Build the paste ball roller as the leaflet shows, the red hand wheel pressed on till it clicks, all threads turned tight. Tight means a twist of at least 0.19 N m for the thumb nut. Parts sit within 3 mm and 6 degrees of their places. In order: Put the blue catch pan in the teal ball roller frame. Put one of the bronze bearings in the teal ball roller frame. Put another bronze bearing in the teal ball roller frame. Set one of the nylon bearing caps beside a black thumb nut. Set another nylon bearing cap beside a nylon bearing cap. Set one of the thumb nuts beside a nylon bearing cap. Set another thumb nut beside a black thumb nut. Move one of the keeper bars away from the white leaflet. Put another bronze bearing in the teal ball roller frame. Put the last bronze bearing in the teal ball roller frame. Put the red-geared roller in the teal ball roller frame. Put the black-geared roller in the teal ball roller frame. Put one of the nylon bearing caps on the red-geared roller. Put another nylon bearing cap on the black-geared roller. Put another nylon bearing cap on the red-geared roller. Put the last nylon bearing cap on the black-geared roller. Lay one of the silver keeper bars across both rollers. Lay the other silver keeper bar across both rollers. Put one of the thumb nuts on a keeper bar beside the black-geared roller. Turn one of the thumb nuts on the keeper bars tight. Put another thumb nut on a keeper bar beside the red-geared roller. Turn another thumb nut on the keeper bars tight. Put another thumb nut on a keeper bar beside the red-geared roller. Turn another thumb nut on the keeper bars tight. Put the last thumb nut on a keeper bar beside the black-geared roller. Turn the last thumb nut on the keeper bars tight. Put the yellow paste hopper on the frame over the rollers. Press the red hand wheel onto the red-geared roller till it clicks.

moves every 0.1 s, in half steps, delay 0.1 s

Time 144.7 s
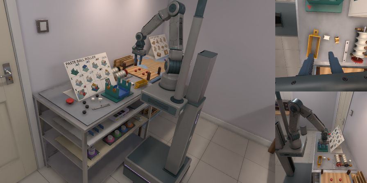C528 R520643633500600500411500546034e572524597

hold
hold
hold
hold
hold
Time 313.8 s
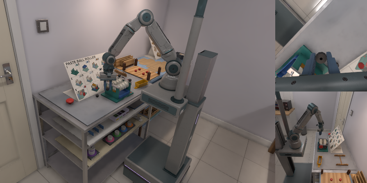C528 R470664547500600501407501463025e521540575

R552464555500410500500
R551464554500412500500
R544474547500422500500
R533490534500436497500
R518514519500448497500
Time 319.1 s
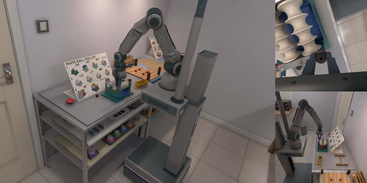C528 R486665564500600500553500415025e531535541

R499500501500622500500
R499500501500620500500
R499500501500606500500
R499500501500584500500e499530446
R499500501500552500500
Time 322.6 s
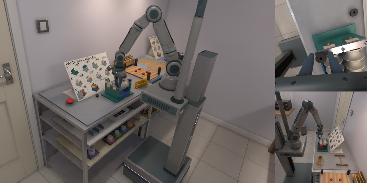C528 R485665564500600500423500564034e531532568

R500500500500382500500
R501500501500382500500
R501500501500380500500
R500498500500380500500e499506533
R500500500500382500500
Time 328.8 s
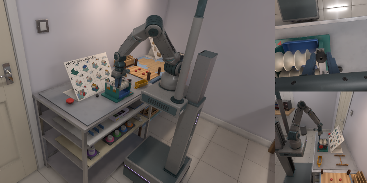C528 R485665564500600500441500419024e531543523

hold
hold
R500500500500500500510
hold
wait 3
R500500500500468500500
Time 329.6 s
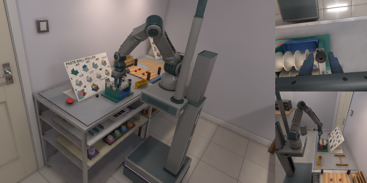C528 R485665564500600500441500419034e531543523

R499500501500420500500
R500498503500388500500
R500498503500380500500
R500498500500380500500
R500500500500380500500
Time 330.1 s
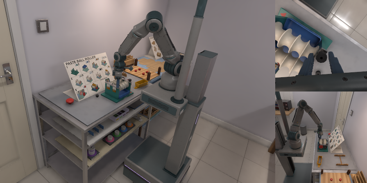C528 R485665564500600500527500404034e531538535

R500500500500380500500
R503500500500380500500
R501500499500380500500
R500498500500378500500
R500498500500378500500
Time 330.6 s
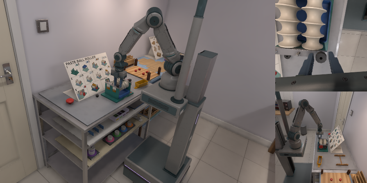C528 R485665564500600501595500468034e532534544

R500500500499380499500
R500500500499380499500
R499500501500380500500
R501500501500380500500
R503500500500380500500
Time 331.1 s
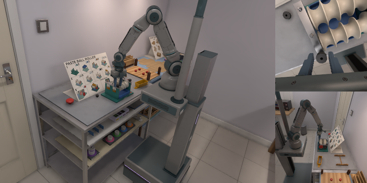C528 R485665564500600500573500569034e532532555

R500500500500380500500
R500500500500380500500
R500500500500380500500e499500530
R500500500500380500500
R500500500500380500500
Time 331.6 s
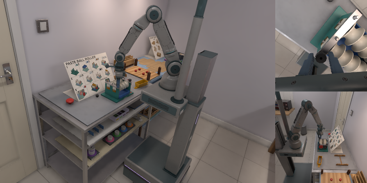C528 R485665564500600500474500597034e531532564

R500498500500380500500
R501498501500380500500
R501500501500380500500
R500502500500392500500
R500500500500414500500
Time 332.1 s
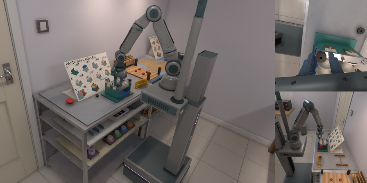C528 R485665564500600500403500523034e532532574

R500500500500446500500
R500500500500476500466
R500500500500524500500
R500500500500574500500
R500500500500606500500
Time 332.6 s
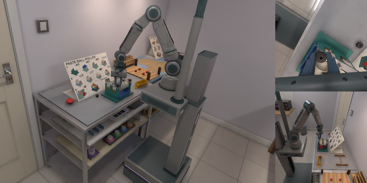C528 R485665564500600500400500504025e531533577

R500500500500614500500
R500500500500614500500
R500500500500614500500
R500500500500616500500
R500500500500616500500e500500459
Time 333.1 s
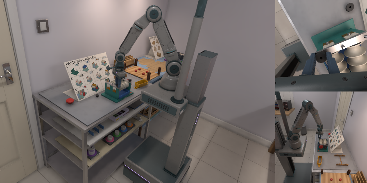C528 R485665564500600500450500587025e531532569

R500500500500614500500
R500500500500614500500
R500500500500614500500
R500500500500616500500
R499500501500616500500
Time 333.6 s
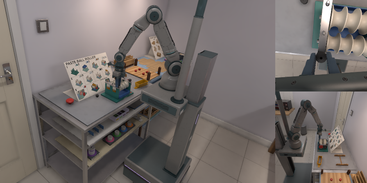C528 R485665564500600500549500587025e532532559

R499500501500614500500
R499500501500614500500
R499500501500614500500
R499500501500616500500
R499500501500614500500
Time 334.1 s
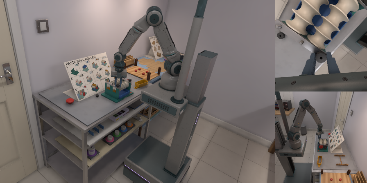C528 R485665564500600500600500503024e532533550

R499500501500614500500
R499500501500614500500e500512450
R499500501500602500500
R499500501500582500500
R499500501500568500500
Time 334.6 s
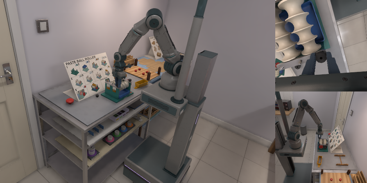C528 R485665564500600500559500419024e531536539

R500500500500564500500
R500500500500566500500
R500500500500566500500
R500500500501564499500
R501500501501564499500
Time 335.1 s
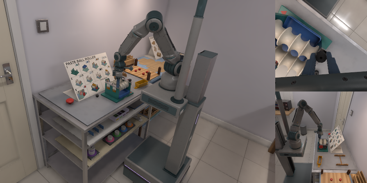C528 R485665564500600500504500400024e531539533

R501500501500550500500
R500500500500526500500
hold
hold
R500500500500502500511
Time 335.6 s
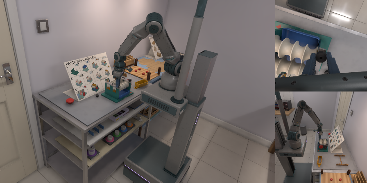C528 R485665564500600500477500403024e531541528

hold
hold
hold
R501494501
R501472501500496500500
R493452502500484500500
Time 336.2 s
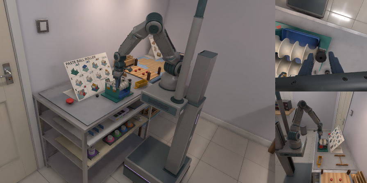C528 R485665564500600500477500403035e531540528

R463456504500454500500
R428474509500426500506
R399498514500412500500
R389516516500410500500
R389532516500410500500
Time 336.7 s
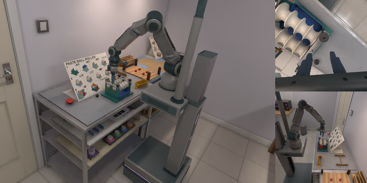C528 R472657566500600500522500403041e529540533

R394544513500412500500
R415560511499420501500
R439574509499430501500
R465586505499444501500
R482590502499458501500e455554515
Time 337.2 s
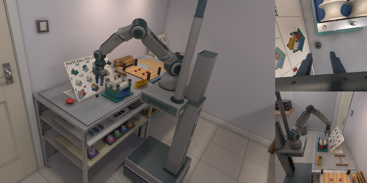C528 R449670569500600500582500443041e510554543

R494580500500470503500e465546511
R499562499501478501500
R500532500500488500500
R500512500
hold
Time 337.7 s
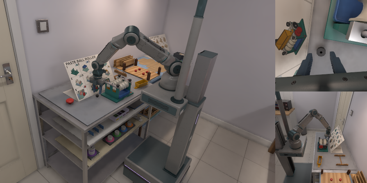C528 R446688569501600500594500467041e501565546

hold
R500518500
R501536499
R503540500
R500528500
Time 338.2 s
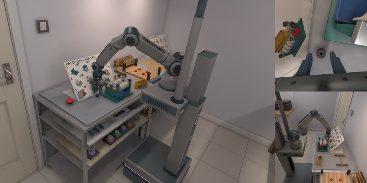C528 R446691569500600500594500467041e500567546

R501514501
hold
R500500500
R500498500501500501460
hold
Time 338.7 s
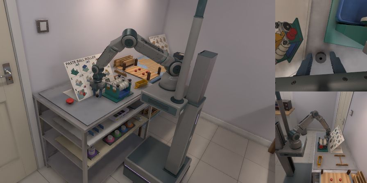C528 R446695569500600500594500467041e498570547

hold
R500500500
R500498500
R500486500
R500472500
